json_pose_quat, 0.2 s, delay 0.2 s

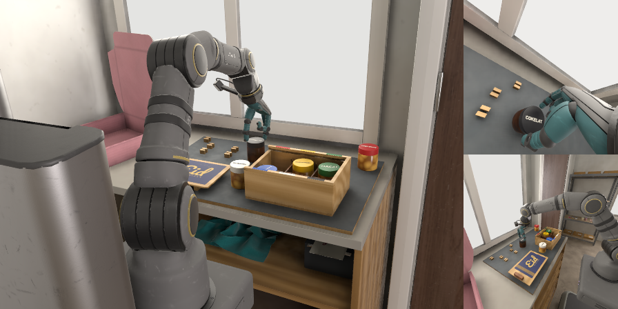R 588 75 76, -22 9 -97, 90 -37 -24, 37, tips 12 5 104, 12 73 105, 5 37 62. Base. Camera -398 -376 500, 81 43 -40, 45 -89 -6
{"arm": {"position": [0.588, 0.075, 0.076], "rotation": [0.101, -0.826, -0.551, 0.067], "gripper": 0.037, "thumb": [0.012, 0.005, 0.104], "index": [0.012, 0.073, 0.105], "middle": [0.005, 0.037, 0.062]}, "base": [0.000, 0.000, 0.000]}

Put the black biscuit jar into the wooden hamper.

{"arm": {"position": [0.588, 0.076, 0.062], "gripper": 0.038, "thumb": [0.012, 0.004, 0.104], "index": [0.012, 0.074, 0.105]}}
